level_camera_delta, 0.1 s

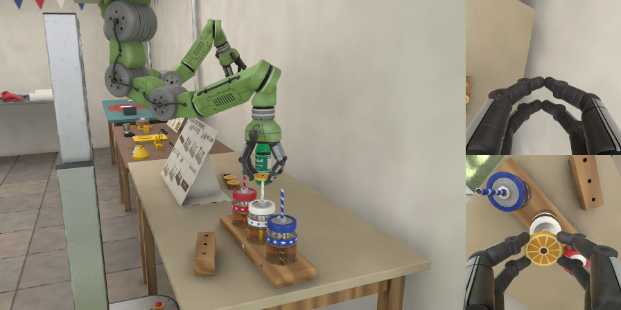R 75 321 1020, 0 100 0, -94 0 35, 34, tips 19 -24 146, 18 25 146, -18 26 146, -18 -26 146. L 30 127 1878, 44 85 29, 71 -52 47, 0, tips 18 7 146, 18 -6 146, -18 -9 146, -18 4 146. Base. Camera 543, 0 25 97, 100 1 0

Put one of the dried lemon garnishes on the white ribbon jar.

R500504500500500500485t499513496i500481494m500480494r500519494 L500500500t500498499i500503498m500503499r500497498 B500500500
